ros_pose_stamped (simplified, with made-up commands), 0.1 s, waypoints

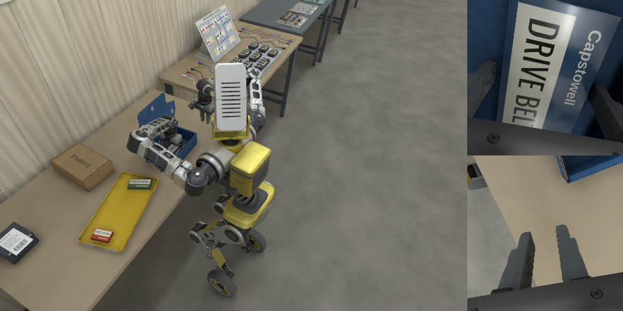R 331 -201 166, 1 0 -100, 100 0 1, 24. L 430 -31 18, 0 0 -100, -99 -14 0, 98. Base. Camera -464 780 1199, 37 -59 -72, -83 -55 3
right_pose: {position: {x: 0.3314, y: -0.2007, z: 0.1665}, orientation: {x: 0.707, y: 0.707, z: 0.004, w: 0.001}}
right_gripper: {position: 0.0242}
left_pose: {position: {x: 0.4297, y: -0.0306, z: 0.0185}, orientation: {x: 0.754, y: -0.657, z: 0.000, w: 0.000}}
left_gripper: {position: 0.0981}
base: {forward: 0.0000, left: 0.0000, turn_left: 0.000}

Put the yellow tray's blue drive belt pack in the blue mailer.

right_pose: {position: {x: 0.3315, y: -0.2012, z: 0.1663}, orientation: {x: 0.707, y: 0.707, z: 0.004, w: 0.000}}
left_pose: {position: {x: 0.4297, y: -0.0305, z: 0.0206}, orientation: {x: 0.751, y: -0.660, z: 0.001, w: -0.002}}
base: {forward: 0.0001, left: 0.0000, turn_left: -0.001}
